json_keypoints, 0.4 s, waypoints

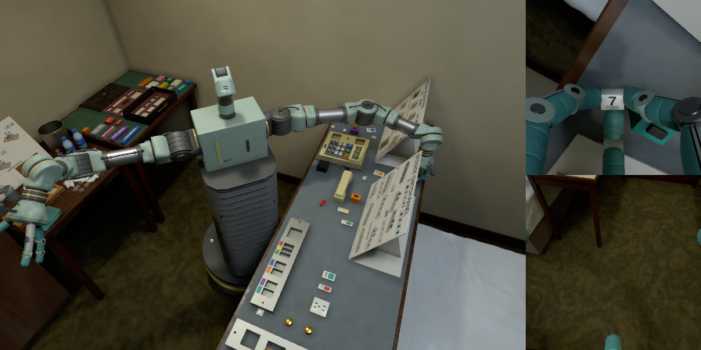R 485 -681 438, 76 -44 -49, -64 -63 -44, 142, tips 0 -82 147, 71 41 147, -71 41 147. L 328 757 38, 0 -1 -100, 37 -93 0, 14, tips 0 17 147, 16 -10 147, -8 -4 143. Base. Camera 1140 -175 1182, -68 18 -71, 32 95 -6
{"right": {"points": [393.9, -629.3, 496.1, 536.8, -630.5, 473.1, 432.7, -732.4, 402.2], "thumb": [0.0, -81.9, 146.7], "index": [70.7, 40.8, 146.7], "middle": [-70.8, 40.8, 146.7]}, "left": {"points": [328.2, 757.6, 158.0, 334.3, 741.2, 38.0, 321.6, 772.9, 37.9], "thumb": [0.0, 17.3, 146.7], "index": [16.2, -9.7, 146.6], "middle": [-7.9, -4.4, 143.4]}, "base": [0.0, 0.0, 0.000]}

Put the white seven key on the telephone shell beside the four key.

{"right": {"points": [393.4, -629.9, 495.5, 536.5, -631.3, 473.1, 432.5, -733.0, 401.7], "thumb": [0.0, -81.8, 146.7], "middle": [-70.7, 40.8, 146.8]}, "left": {"points": [287.7, 721.2, 206.9, 294.2, 713.6, 86.9, 280.3, 728.6, 87.0], "thumb": [0.0, 12.4, 144.1], "index": [9.6, -1.7, 142.6], "middle": [-7.3, -3.9, 142.9]}}
